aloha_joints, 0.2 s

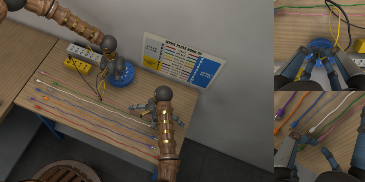R joints 50 47 -86 91 47 -94 20, 675 -239 39, 0 0 -100, 95 30 0, 22, tips 0 -21 163, 146 0 158, 0 21 163, -146 0 158. L joints 21 94 -127 87 94 -49 32, 722 76 104, 6 -5 -100, -84 54 -7, 7, tips 0 13 179, 14 -1 178, 1 -14 179, -13 -1 179. Torso joints 511. Base. Camera 214 -379 1243, 39 23 -89, 59 -81 5
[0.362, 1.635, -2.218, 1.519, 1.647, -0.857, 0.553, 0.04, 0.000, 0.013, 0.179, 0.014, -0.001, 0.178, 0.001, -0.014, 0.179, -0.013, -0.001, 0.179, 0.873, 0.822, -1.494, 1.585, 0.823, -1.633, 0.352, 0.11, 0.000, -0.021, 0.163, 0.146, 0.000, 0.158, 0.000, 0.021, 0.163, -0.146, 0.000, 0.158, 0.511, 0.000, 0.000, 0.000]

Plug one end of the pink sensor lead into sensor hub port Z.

[0.358, 1.616, -2.217, 1.498, 1.655, -0.866, 0.543, 0.00, 0.000, -0.003, 0.169, -0.008, 0.000, 0.165, 0.000, 0.008, 0.165, 0.009, 0.000, 0.165, 0.872, 0.807, -1.505, 1.562, 0.803, -1.609, 0.342, 0.11, 0.000, -0.020, 0.163, 0.146, 0.000, 0.157, 0.000, 0.021, 0.163, -0.146, 0.000, 0.158, 0.511, 0.000, 0.000, 0.000]
